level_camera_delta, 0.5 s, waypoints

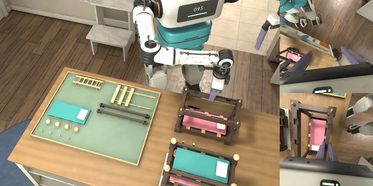R 341 1058 778, 0 100 0, 28 0 96, 14. L 614 901 976, 0 100 0, 95 0 31, 128. Base. Camera 1235, 0 80 60, 100 0 0

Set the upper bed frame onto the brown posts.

R500511500500501500486 L499500500 B500500500
